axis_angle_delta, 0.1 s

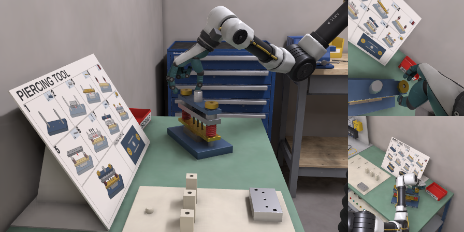R 514 -456 1006, -1 0 -100, 75 -66 0, 49, tips 15 15 124, 24 79 125, 6 79 125, -10 40 66, -21 39 60. Base. Camera 1125 381 1263, -53 -79 -31, -83 56 -2

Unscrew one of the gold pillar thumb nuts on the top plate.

position: 0.0 0.1 0.2; gripper: 4.9; thumb: 0.0 0.0 0.0; index: 0.0 0.1 0.0; middle: 0.0 0.0 0.0; ring: 0.0 0.0 0.0; little: 0.0 0.0 0.0
base: 0.0 0.0 0.0
